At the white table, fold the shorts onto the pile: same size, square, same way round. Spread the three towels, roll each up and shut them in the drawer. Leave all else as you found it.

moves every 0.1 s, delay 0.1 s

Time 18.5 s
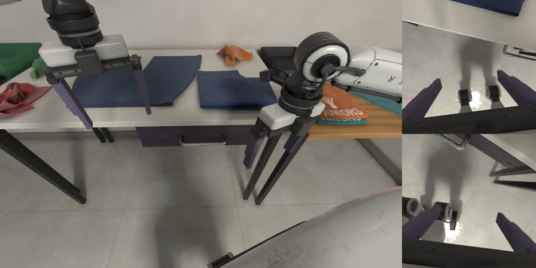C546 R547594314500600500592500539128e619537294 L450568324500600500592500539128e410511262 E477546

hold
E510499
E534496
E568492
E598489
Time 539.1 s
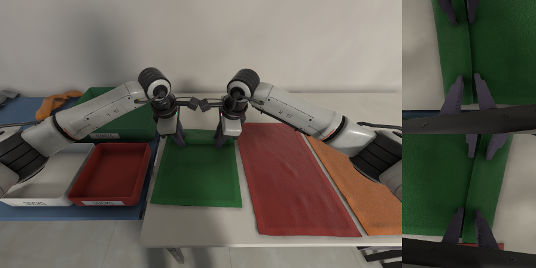C546 R516615347486597521500479598025e586562292 L483615348514597520501521402026e413562291 E500546

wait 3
R500500500500500500496 L500500500500500500496
R500501500500500500490 L500500501501501500490
R501501501501500500490 L500500502
R501501502502500500490 L500501502502500500490
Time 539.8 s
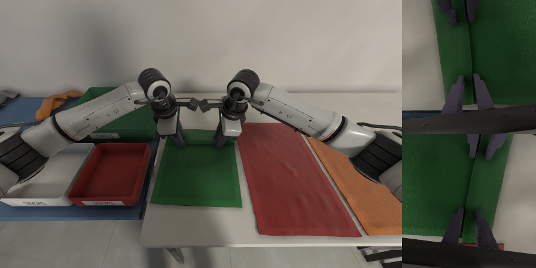C546 R516615347486597521499479598025e586562292 L483615348514597521500521402016e413562291 E500546

R500500503503500500490 L500500503503500500500
R499500503503500500492 L500500503504500500494
R500500503504500500492 L500500503504500500494
R500500503505500500492e506498498 L499502502505500500500
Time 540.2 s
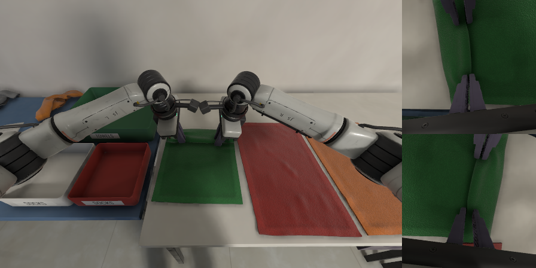C546 R516615348486596525499475597016e587563291 L483614349514596526500526403004e412562290 E500546

R500500503506500500500 L499502503505500500500
R500500503505500500500 L500501503504500500500
R500501502502500500495 L500501502502499500500
hold
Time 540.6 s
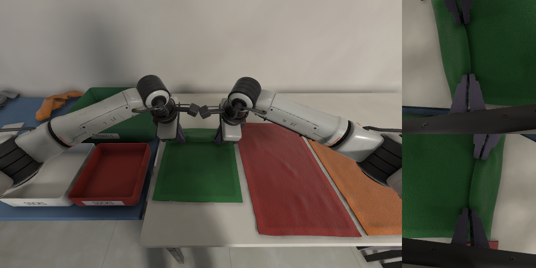C546 R516615350486594533500467594003e589563290 L483615350514594532500532405004e410563289 E500546

hold
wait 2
R499499500 L499498501
R499496501498500500500 L499495502
R499493502 L499492504499500501500
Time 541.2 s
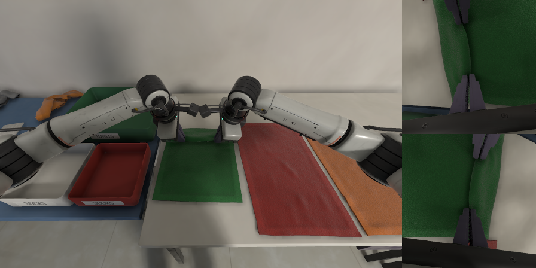C546 R516614350486594532499467595003e589562290 L483614351514594532500532405004e410563289 E500546

R500491504498500500500 L500490505498500501500
R500490506 L501489506
R500490508499500500500 L501490507499500500500
R500491509 L500492509
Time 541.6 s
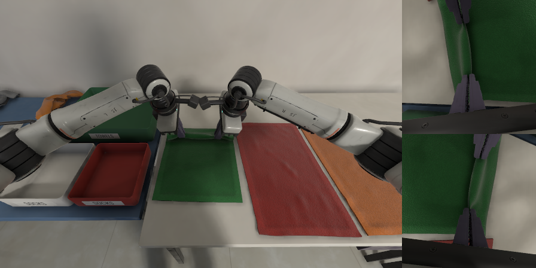C546 R516610352486595530499470595003e588560292 L483610353513594530500531405004e412561291 E500546

R500492510499501500500 L500493510499500500500
R500494511 L500493510
R500495511 L500494510
R499495511 L500495511500500500500
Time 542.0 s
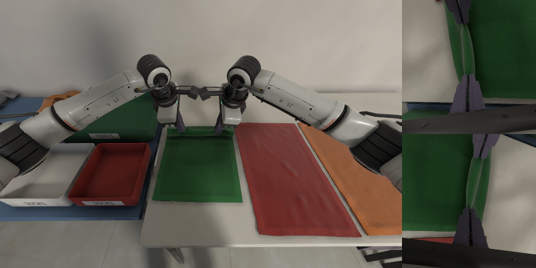C546 R516607356486595528500472596003e585558294 L482607357513595529500529404004e415558293 E500546

R500495511500500500500 L500496511
R500496511499500500500 L500496512499500500500
R500497511 L500497512
R500498510 L500498509
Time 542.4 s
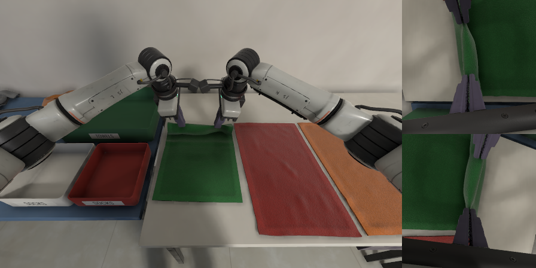C546 R515605361486595527500473596003e581555295 L482605363513595528500528404004e419556295 E500546

R500499508 L500499507
hold
R500500501
hold
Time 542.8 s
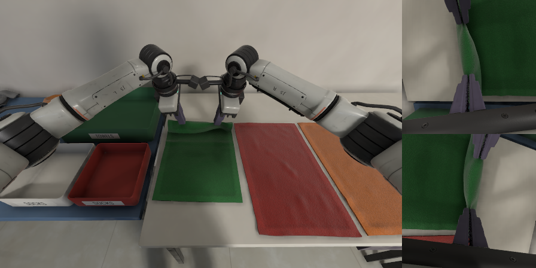C546 R515605363486595527500472596003e580555296 L482605364513595528500528404004e420555295 E500546

hold
hold
hold
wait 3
R500500503499500500500 L500500503
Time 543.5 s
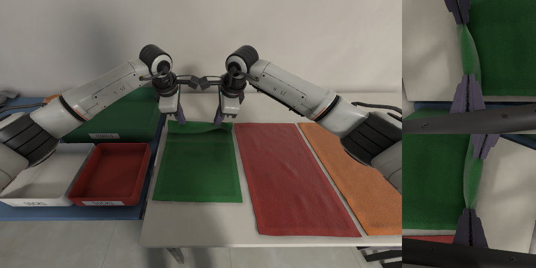C546 R515605363486595527500472596003e580555296 L482605364513595528500528404004e420555295 E500546

R500499506 L500499506499500500500
R500499509 L500499508
R501499510 L500500509500500499500
R500499511 L500500510
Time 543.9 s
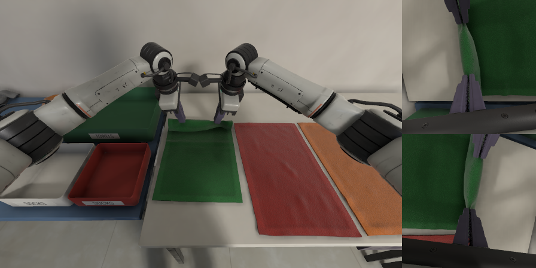C546 R516605366486596526500473596003e578554296 L482604367513595527500527404004e422554296 E500546

R500499511 L500500511
R500500511501500500500 L501501511
R500502511 L500502511
R500503511502500500500 L500502511501500500500
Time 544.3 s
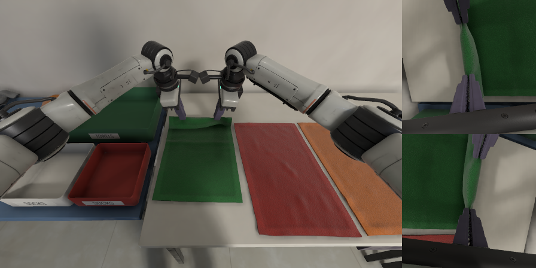C546 R516605371486595527500473596003e575553297 L482605372514595527500527404004e425553297 E500546

R500503511 L500502511502500500500
R500503508 L500502509
R500502506 L500502506
hold
